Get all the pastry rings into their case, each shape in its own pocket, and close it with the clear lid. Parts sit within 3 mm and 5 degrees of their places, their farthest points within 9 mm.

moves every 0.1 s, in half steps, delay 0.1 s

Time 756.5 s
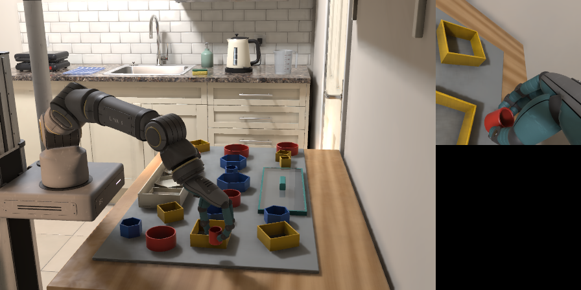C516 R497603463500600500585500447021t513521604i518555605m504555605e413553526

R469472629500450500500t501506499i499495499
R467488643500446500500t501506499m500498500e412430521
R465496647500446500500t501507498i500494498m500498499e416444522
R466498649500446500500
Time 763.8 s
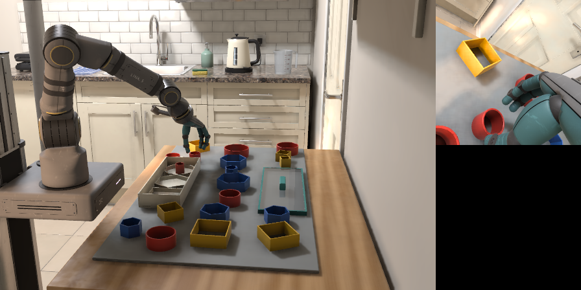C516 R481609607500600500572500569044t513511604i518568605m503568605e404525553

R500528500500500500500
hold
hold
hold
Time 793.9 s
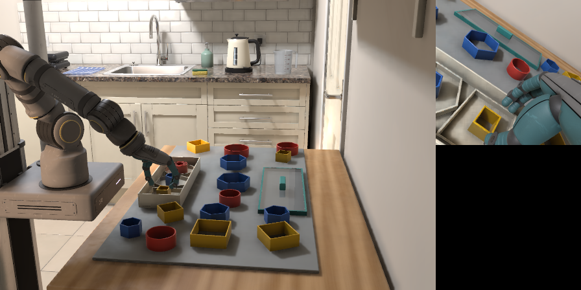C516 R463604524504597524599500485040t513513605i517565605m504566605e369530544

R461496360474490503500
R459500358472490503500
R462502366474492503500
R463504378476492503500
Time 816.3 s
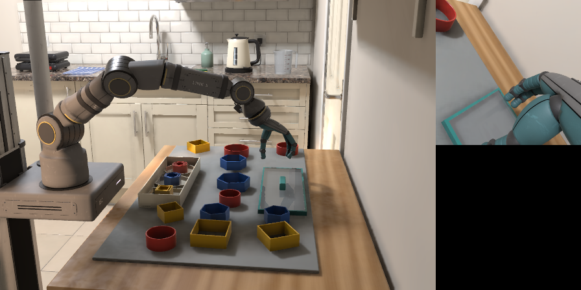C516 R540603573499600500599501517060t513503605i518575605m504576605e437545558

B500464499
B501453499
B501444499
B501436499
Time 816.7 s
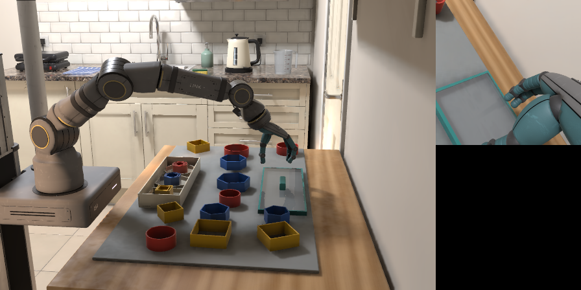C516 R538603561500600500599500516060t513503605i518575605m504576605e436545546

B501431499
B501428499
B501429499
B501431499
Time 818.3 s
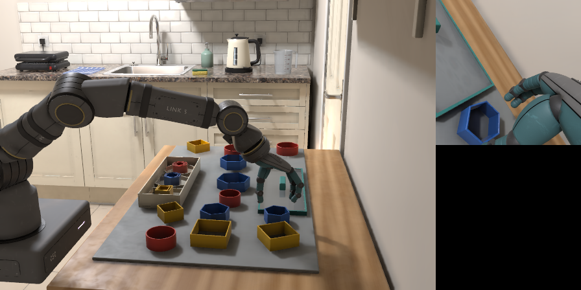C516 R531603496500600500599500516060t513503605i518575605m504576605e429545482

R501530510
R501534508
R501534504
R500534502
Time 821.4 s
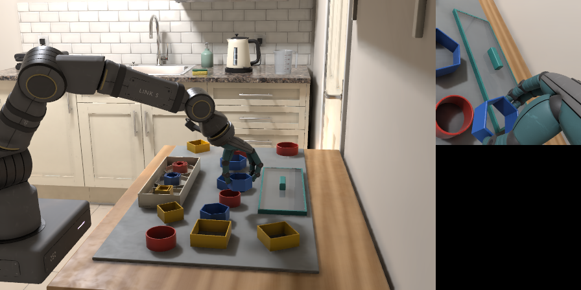C516 R510599517501600500591499542047t513509604i518568605m504569605e414531483

R388502597500464502500t499508500
R388502597500464502500
R388502597500464502500
R388500597500464502500
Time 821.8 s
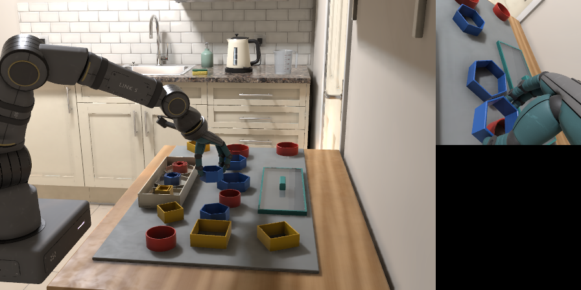C516 R493599532501600500581499558047t512509604i518568605m504569605e405526485

R393502592500466502500
R400504586500468502500
R416510571502472502500
R436518555502478500500
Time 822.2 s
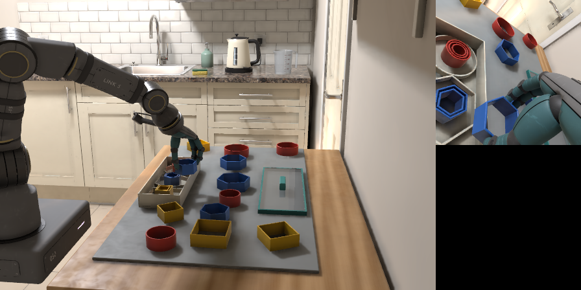C516 R474599548501600500568500573047t512509605i518568605m504569605e397522487

R460520535502484500500
R478514519
hold
R498502500500498502500
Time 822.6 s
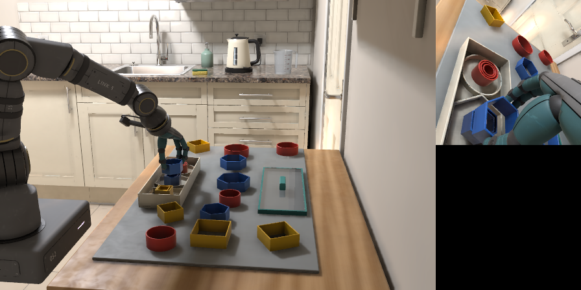C516 R468602554501600500562499579047t512509605i518568605m504569605e398522487

Rt501509499
hold
hold
R504500499501502504500
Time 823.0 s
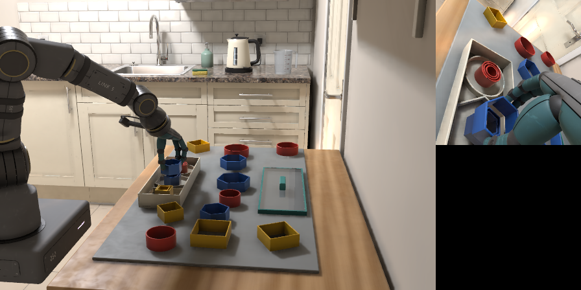C516 R467602554500600500561500579047t512509604i518568605m504569605e398522487

R504504501503502508500
R506512501
R504520499
R502528500501500504500
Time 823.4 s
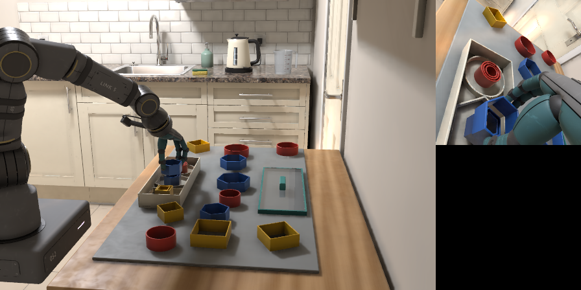C516 R468602555498600501562501579047t512509604i518568605m504569605e400523487

R500534498
R500536498
R500536498t501508500m500498500
R500528498
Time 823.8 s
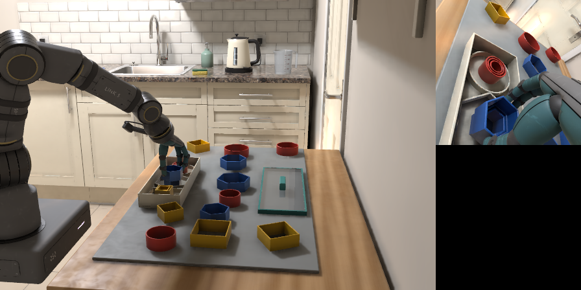C516 R468607555496600501562502579047t512509604i518568605m504569605e403524487

R502520498
hold
hold
hold
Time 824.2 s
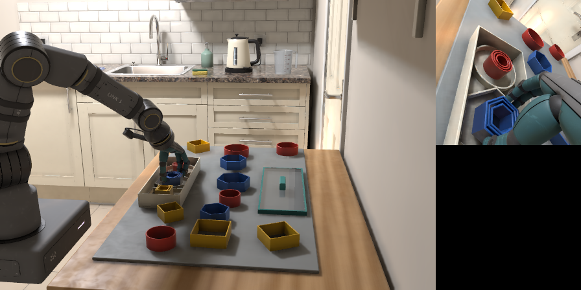C516 R468611554496600501562502579047t513509605i518568605m504569605e405525487

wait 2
Rt500506500i500496500
R500500500500502500500t500502500i500499500m500499500
Rt500499500i500501500m500501500
Rt500499500i500502500m500502500
R500498498t500498500i500502500m500503500
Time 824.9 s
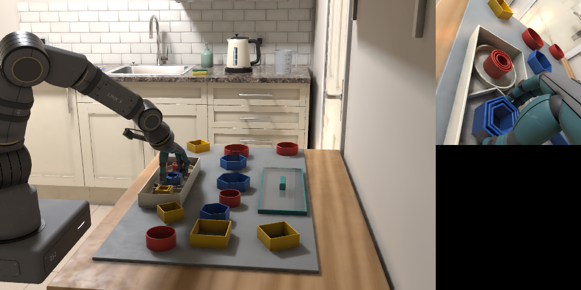C516 R468611555496600501562501578048t513508605i518569605m504569605e405525487

R502490498t500498500i500503500m500503500
R500472498t500495500i500506500m500506500
R501456494t500495500i500506500
R502452466500508500500m500504500
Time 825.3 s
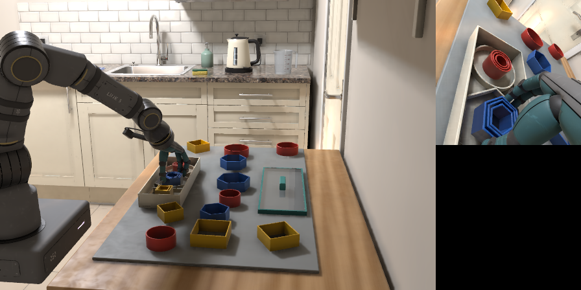C516 R468610554496600501562502578054t513505605i518572605m504573605e404524487

R505458431500516498500
R507472396500526498500
R506486376500530498500
R507494368498532498500
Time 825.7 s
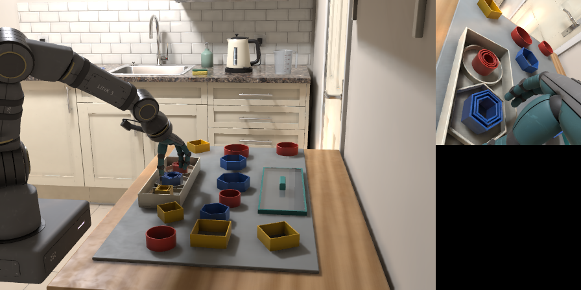C516 R469603547497600502567501574062t513502605i518576605m504577605e396522485

R507498364498532498500
R506500362498532496500
R507500364498532496500
R508502372498530498500
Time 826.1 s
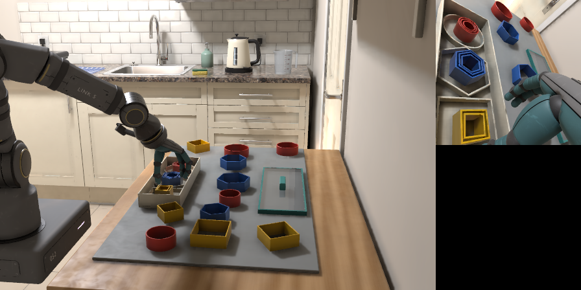C516 R470603527498600501578500562062t512502605i518577605m504577605e387522479

R505504386498528498500
R507510410498522498500
R503514433498518498500
R503512459
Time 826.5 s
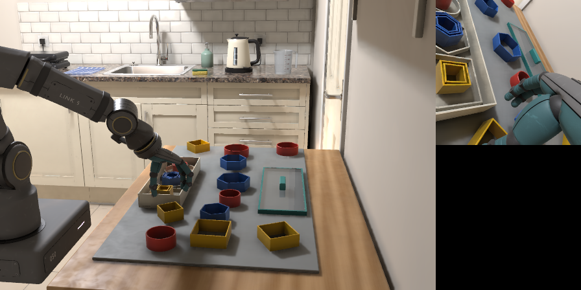C516 R470603509500600501587500549062t512502605i518577605m504577605e381524475

hold
hold
hold
hold
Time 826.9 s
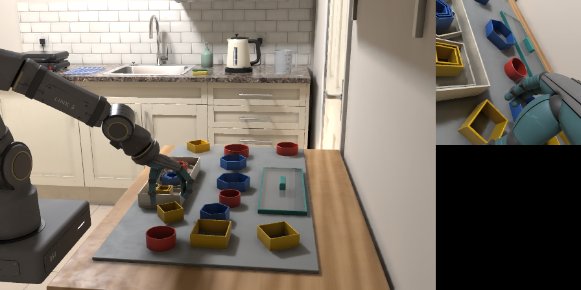C516 R471605504501600500589500545062t512502605i518577605m504577605e380524475

hold
hold
R502500502
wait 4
R502512500t500501500
R502524500t500504500i500497500m500498500
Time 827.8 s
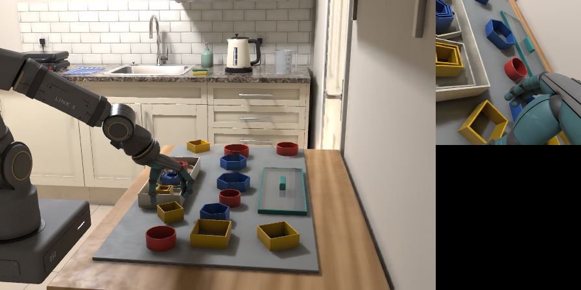C516 R471605504501600500589500545062t512502605i518577605m504577605e380524475

R502536500t500501500i500498500
R502538500t500501500i500499500m500499500
R502534498t500505500i500496500m500497500
R502526498t500501500i500499500m500499500
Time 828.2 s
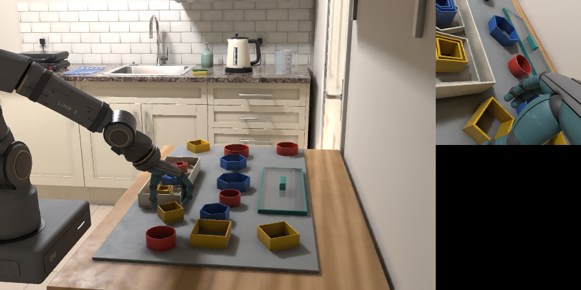C516 R471609504500600500589500545059t513503605i518575605m504575605e382524475

Rt500504500i500497500m500498500
Rt500499500i500501500
hold
hold
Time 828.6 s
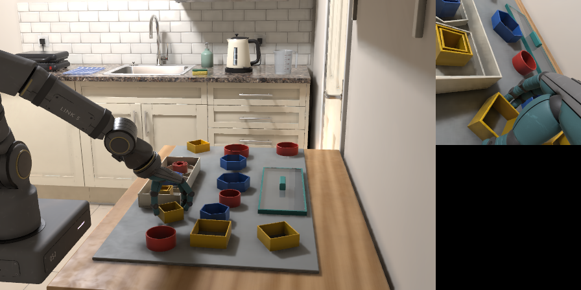C516 R471612504500600500589500545054t513506605i518572605m504573605e384524474

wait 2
Rt500504500i500496500m500495500
hold
Ri500495500m500495500
Rt500504500i500495500m500496500
Rt500504500
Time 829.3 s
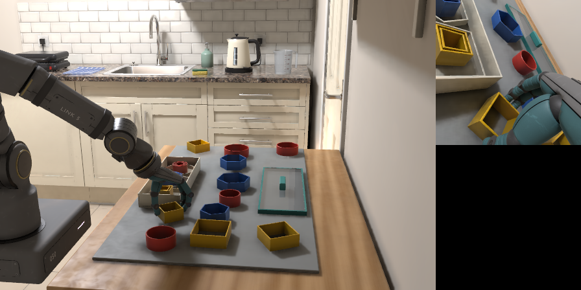C516 R471612504500600500589500545046t513509605i518568605m504568605e384524474

Rt500503500i500498500m500499500
Rt500507499i500497499m500498499
Rt500508499i500496499
R500488500t500509499i500495499m500496499
R500466500i500494500m500495500
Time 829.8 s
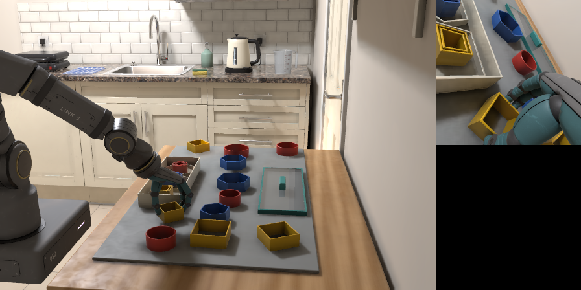C516 R471612504500600500589500545043t513511604i518567605m504567605e384524474

R502440500
R502422500
R499424506500492502500t501508499
R494440519500478502500
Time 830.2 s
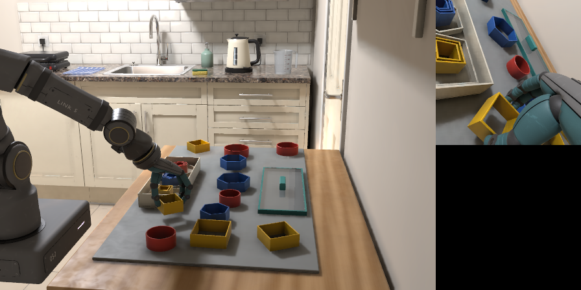C516 R471604504501600500589500545043t513511604i518566605m504566606e379524475

R492462533500462500500
R490478546500452500500t500508499i499496499m500497499
R488490550500448500500t500507499
R487496552500448500500t500507500i500497500
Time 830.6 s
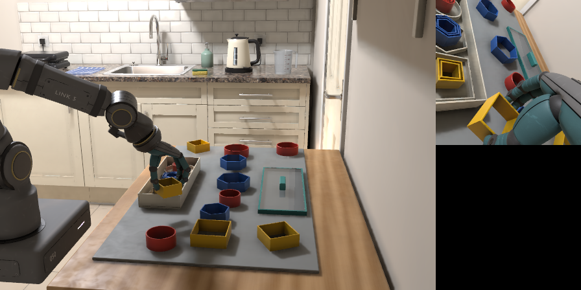C516 R470598509500600500579500561043t513510604i518566605m504566605e380526469

R487498554500446500500
R485500554502446500500t500509500i500496500
R485500554502446500500i500495499
R487502554502448500500
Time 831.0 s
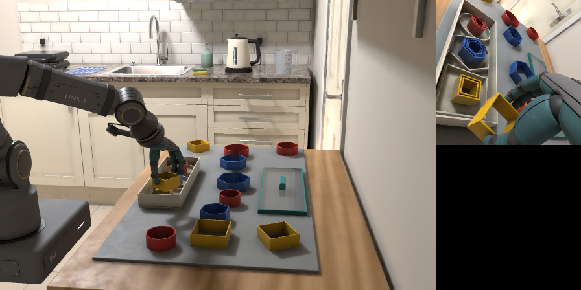C516 R468597518501600500559500580043t513511605i518566605m504566605e386531464

R487504554500448500500t500508499
R487508554500446500500
R488516548500448500500
R489524542500448500500
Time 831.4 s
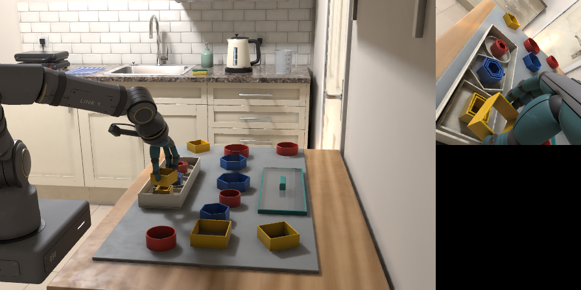C516 R466598525501600500538500592043t513511605i518566605m504566605e392534461

R494526529500458500500
R496520517
hold
hold
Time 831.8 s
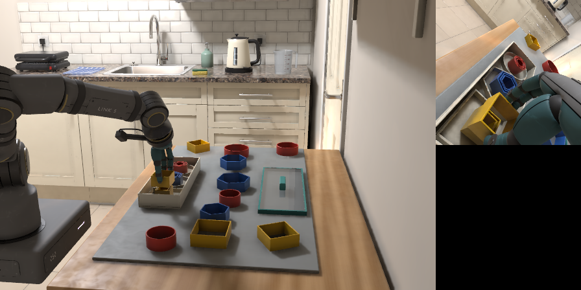C516 R465602530501600500515500599043t513511605i518566605m504566605e401538460

hold
hold
R502502502500498498500
R502504502502496498500
R502512504
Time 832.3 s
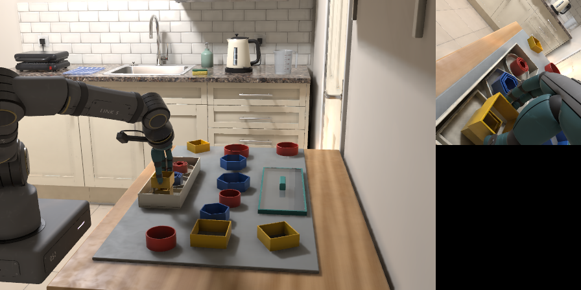C516 R465602531501600500513500599043t513511605i518566605m504566605e402539459

R500520502502496498500
R500528502
R500534500
R502536500
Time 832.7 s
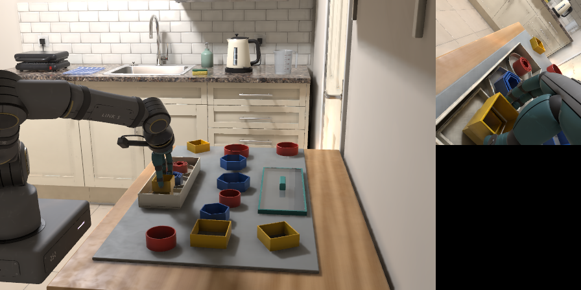C516 R465606531502600501511499599043t513511605i518566605m504566605e403540459

R500536500
R500528500
R500520498
R502512498
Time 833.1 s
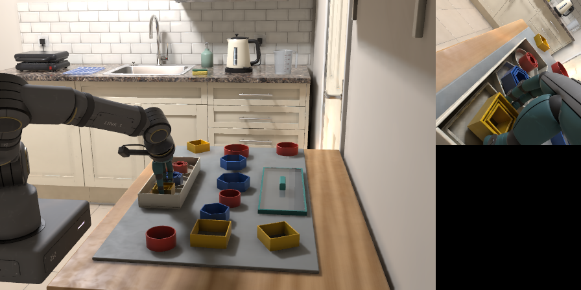C516 R465611531502600501511499599043t513511605i518566605m504566605e405541459

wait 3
Rt500506500i500497500
R500500500500502500500t500502500i500499500m500499500
Rt500499500i500501500m500501500
Rt500499500i500501500m500502500
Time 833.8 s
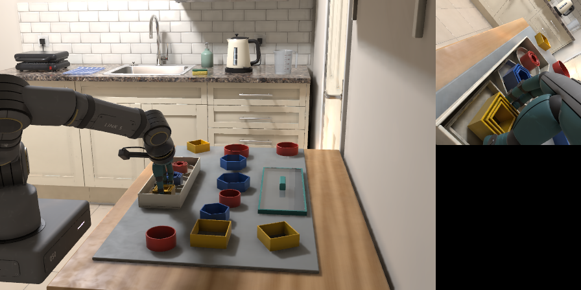C516 R465612531502600501512499599044t513510605i518567605m504567605e405541459

R500498500t500498500i500502500m500502500
R500490500t500498500i500503500m500503500
R500472500t500494500i500506500m500506500
R503454496500502500500t500490500i500511500m500511500
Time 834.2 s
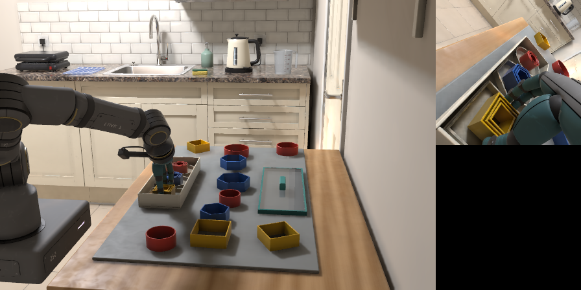C516 R465611531502600501512499599048t513508605i518569605m504569605e405541459

R521450479500514500500i500510500m500510500
R543456458500526500500
R563472441500538502500
R576484430500544502500
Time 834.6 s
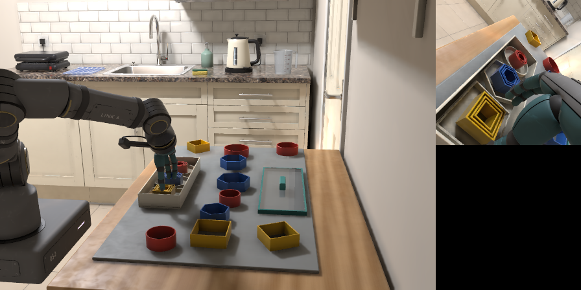C516 R468604528502600501519499598068t513499605i518580605m504580605e402539459

R579494425500548502500
R581498423500548502500
R581498423500550500500
R581500423498548500500
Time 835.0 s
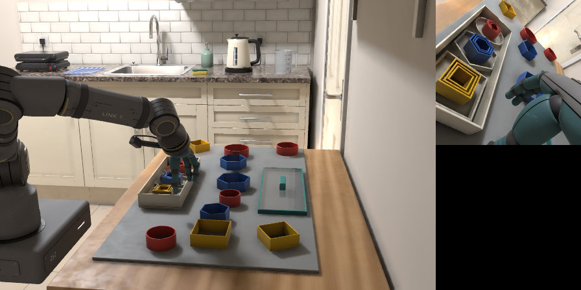C516 R480603517501600501542499591069t513498605i518580605m504580605e402538460

R579500425498548500500
R574502430500544502500
R563506439500538500500
R548510453500530500500
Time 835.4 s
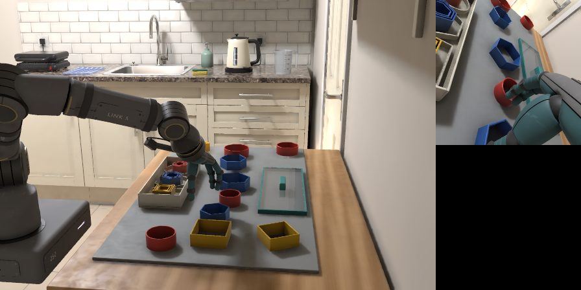C516 R493603505500600500565500576069t513498605i518580605m504580605e405538462

R530510470500520500500
hold
hold
R502502498
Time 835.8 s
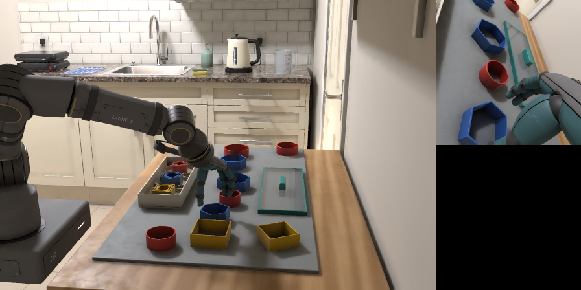C516 R496605501500600500571500570069t513498605i518580605m504580605e406538463

hold
hold
R500512500
R500524500
R500536500
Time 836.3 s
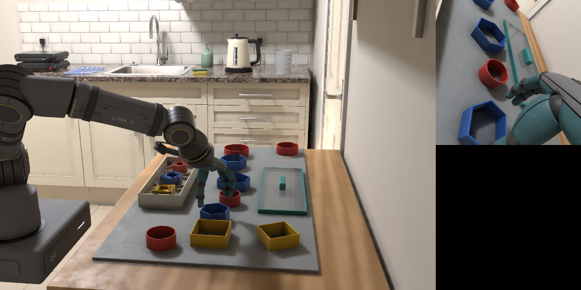C516 R497605501500600500572500570069t513498605i518580605m504580605e406538463

R502538500498502500500
R502534498
R500526498
hold
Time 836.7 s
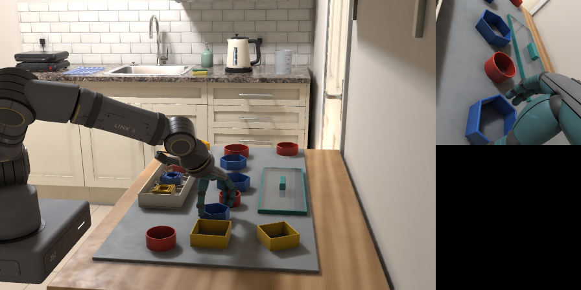C516 R497611501500600500572500569069t513498605i518580605m504580605e408539462

hold
R500502500
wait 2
Rt500505500i500494500m500495500
hold
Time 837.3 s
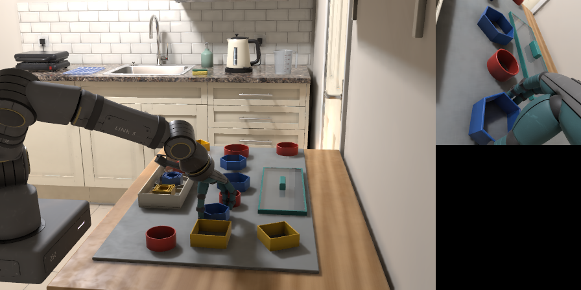C516 R497612501500600499572500569069t513498605i518580605m504580605e408540462

Ri500494500m500495500
Rt500504500i500497500m500496500
Ri500497500m500499500
Rt500507500i500494500m500498500
R500488500t500508500m500498500
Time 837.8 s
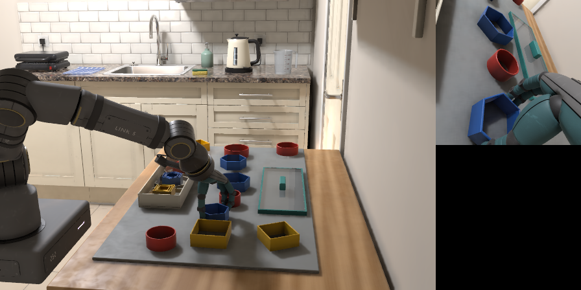C516 R497612501500600499572500569058t513503605i518574605m504574605e408540462

R500466500t500509500i499493500m500497500
R495440509500498500500m500496500
R485420526500496500500
R471424554500494500500t501509500
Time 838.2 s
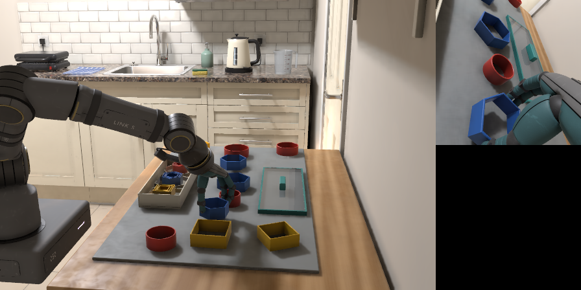C516 R496606502500600499572500570056t512504605i517573605m504573605e406537464

R452444585500492500500
R441470608500490500500
R433488622500490500500
R432496626500490500500
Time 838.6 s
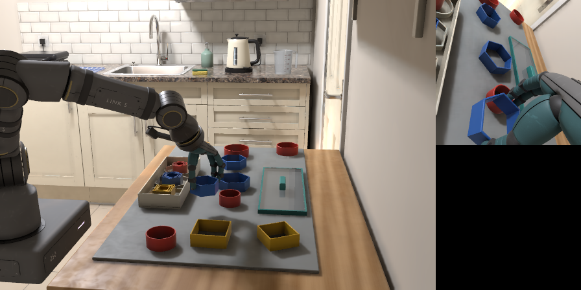C516 R490599514500600499569500572056t513504605i517573605m504573605e403532468

R430500626500490500500
R430500626502492502500
R430502626502492502500
R433502622502492502500
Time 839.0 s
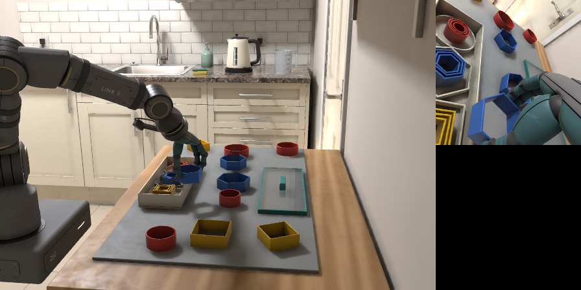C516 R479598533500600499566500575056t513504605i517573605m504573605e399526476

R440504611500492500500
R450510593500492500500
R461518570
R476520545
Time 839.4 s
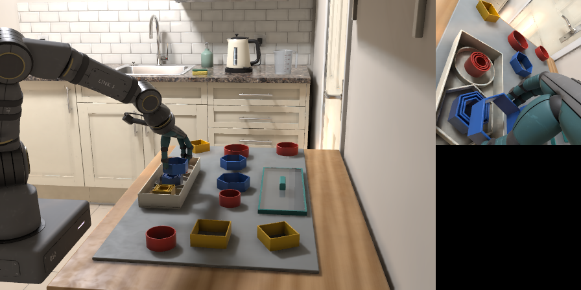C516 R469600551500600499562500578056t513504605i517573605m504573605e397522486

hold
R495508509500498500500
hold
hold
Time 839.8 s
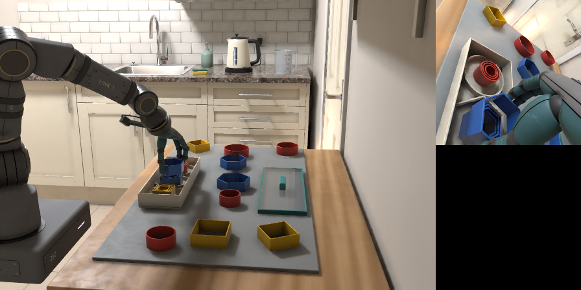C516 R468602554500600499562500579056t513504605i517573605m504573605e398522488

hold
R502506500
R502514502
R502524502t499509500i501493500
R502534500
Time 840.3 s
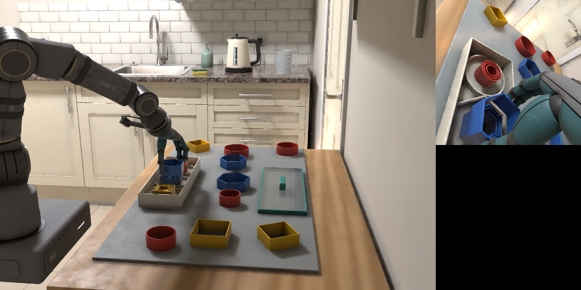C516 R468603555500600499561501579056t513504605i517573605m504573605e399522488

R500540498
R500542498
R500534498
R500524498
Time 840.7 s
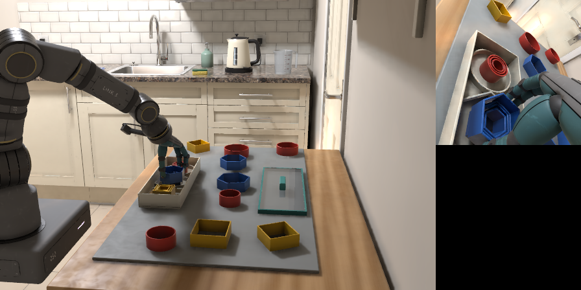C516 R468608555500600499561501579056t512504604i519572605m504573605e402523488

hold
Rt501509500i499494500
hold
hold
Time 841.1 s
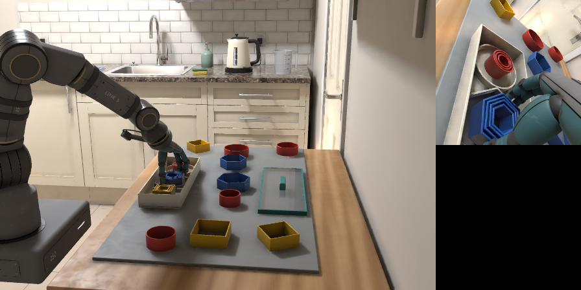C516 R468611555500600499561500579056t512504604i519572605m504573605e403524489

hold
hold
R502500498
hold
Rt502509500
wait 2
Rt501505500i500497500m500499500
